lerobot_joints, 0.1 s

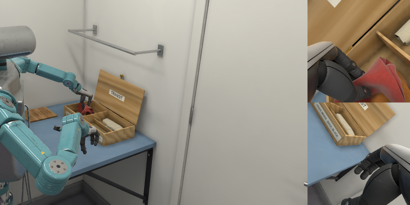R joints 56 50 -62 136 45 -62 31, 403 -86 952, 12 13 -99, 66 73 17, 52, tips 15 13 124, 21 80 125, 4 80 125. L joints 45 83 -57 93 53 -41 49, 487 546 876, 2 1 -100, -93 -36 -3, 2, tips 13 -30 125, 23 -47 125, 3 -48 126. Torso joints 303. Base. Camera 191 -1362 1675, 34 87 -36, 94 -33 9
{"right_j1.pos": 55.7, "right_j2.pos": 50.5, "right_j3.pos": -61.9, "right_j4.pos": 136.0, "right_j5.pos": 44.9, "right_j6.pos": -62.3, "right_j7.pos": 31.3, "right_grip.pos": 54, "right_thumb_x.pos": 14.8, "right_thumb_y.pos": 13.1, "right_thumb_z.pos": 124.2, "right_index_x.pos": 21.2, "right_index_y.pos": 80.2, "right_index_z.pos": 125.4, "right_middle_x.pos": 3.7, "right_middle_y.pos": 80.0, "right_middle_z.pos": 125.4, "left_j1.pos": 45.2, "left_j2.pos": 82.7, "left_j3.pos": -57.5, "left_j4.pos": 93.3, "left_j5.pos": 52.9, "left_j6.pos": -40.9, "left_j7.pos": 48.6, "left_grip.pos": 3, "left_thumb_x.pos": 12.5, "left_thumb_y.pos": -30.1, "left_thumb_z.pos": 125.3, "left_index_x.pos": 22.9, "left_index_y.pos": -46.7, "left_index_z.pos": 124.5, "left_middle_x.pos": 2.8, "left_middle_y.pos": -48.4, "left_middle_z.pos": 126.3, "t1.pos": 303.4, "forward.pos": 0.0, "left.pos": 0.0, "turn_left.pos": 0.0}

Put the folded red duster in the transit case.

{"right_j1.pos": 55.7, "right_j2.pos": 50.5, "right_j3.pos": -61.9, "right_j4.pos": 136.0, "right_j5.pos": 44.9, "right_j6.pos": -62.3, "right_j7.pos": 31.3, "right_grip.pos": 54, "right_thumb_x.pos": 14.9, "right_thumb_y.pos": 12.9, "right_thumb_z.pos": 124.2, "right_index_x.pos": 21.2, "right_index_y.pos": 80.0, "right_index_z.pos": 125.4, "right_middle_x.pos": 3.7, "right_middle_y.pos": 80.1, "right_middle_z.pos": 125.4, "left_j1.pos": 44.3, "left_j2.pos": 81.8, "left_j3.pos": -57.9, "left_j4.pos": 92.3, "left_j5.pos": 51.6, "left_j6.pos": -39.8, "left_j7.pos": 49.5, "left_grip.pos": 0, "left_thumb_x.pos": 16.5, "left_thumb_y.pos": -48.8, "left_thumb_z.pos": 120.0, "left_index_x.pos": 20.4, "left_index_y.pos": -38.4, "left_index_z.pos": 121.1, "left_middle_x.pos": 4.4, "left_middle_y.pos": -42.1, "left_middle_z.pos": 122.8, "t1.pos": 303.4, "forward.pos": 0.0, "left.pos": 0.0, "turn_left.pos": 0.0}
